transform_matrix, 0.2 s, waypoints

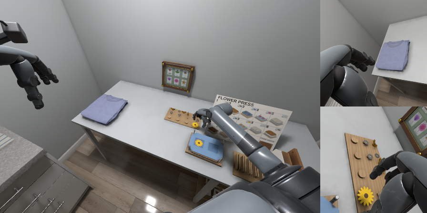R 522 -482 122, -1 0 -100, 99 11 -1, 42, tips 17 7 124, 27 86 125, 6 44 74, -13 40 67. L 497 162 578, 0 0 -100, -100 0 0, 96, tips 17 13 122, 29 -106 123, 6 -107 125, -18 -107 121. Base. Head -22 43. Camera 127 -31 773, 67 -27 -69, -37 -93 0
right matrix: -0.113 0.994 -0.012 0.522 0.994 0.113 0.000 -0.482 0.001 -0.012 -1.000 0.122; gripper: 0.042; thumb: 0.017 0.007 0.124; index: 0.027 0.086 0.125; middle: 0.006 0.044 0.074; ring: -0.013 0.040 0.067
left matrix: 0.000 -1.000 0.001 0.497 -1.000 0.000 0.000 0.162 0.000 -0.001 -1.000 0.578; gripper: 0.096; thumb: 0.017 0.013 0.122; index: 0.029 -0.106 0.123; middle: 0.006 -0.107 0.125; ring: -0.018 -0.107 0.121
base: 0.000 0.000 0.000
head: -0.382 0.757

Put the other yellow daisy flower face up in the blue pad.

right matrix: -0.052 0.999 -0.008 0.557 0.999 0.052 -0.011 -0.500 -0.010 -0.008 -1.000 0.101; thumb: 0.016 0.006 0.124; index: 0.028 0.086 0.125; ring: -0.013 0.040 0.066
left matrix: 0.000 -1.000 0.000 0.497 -1.000 0.000 -0.001 0.162 0.001 0.000 -1.000 0.577
